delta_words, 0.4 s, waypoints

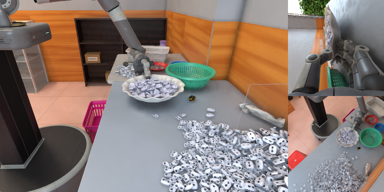R 17 326 809, 20 24 -95, -5 97 23, 0, tips 0 -12 177, 30 10 178, 0 12 177, -30 9 179. Camera 382, 0 46 89, 100 0 0

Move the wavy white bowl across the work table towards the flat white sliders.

R left 25 up 14 near 139 tipaway 1 cw 4 open 1t500528484i500483493m500489496r500483493
